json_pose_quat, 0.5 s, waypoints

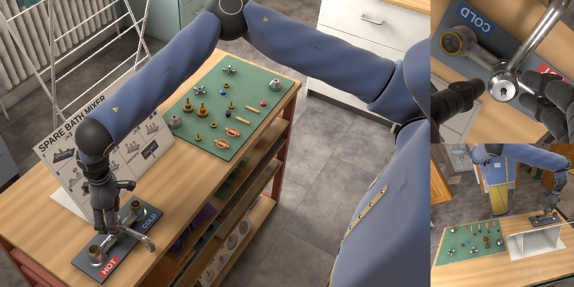R 770 225 115, 0 0 -100, -45 89 0, 42, tips 0 -33 176, 15 32 178, -15 32 178. Base. Camera 175 694 1192, 33 -58 -74, -88 -48 -1
{"arm": {"position": [0.770, 0.225, 0.115], "rotation": [0.002, 0.233, -0.972, 0.002], "gripper": 0.042, "thumb": [0.000, -0.033, 0.176], "index": [0.015, 0.032, 0.178], "middle": [-0.015, 0.032, 0.178]}, "base": [0.000, 0.000, 0.000]}

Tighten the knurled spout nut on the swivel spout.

{"arm": {"position": [0.772, 0.225, 0.116], "rotation": [0.003, 0.691, -0.722, 0.000], "index": [0.015, 0.031, 0.178]}}
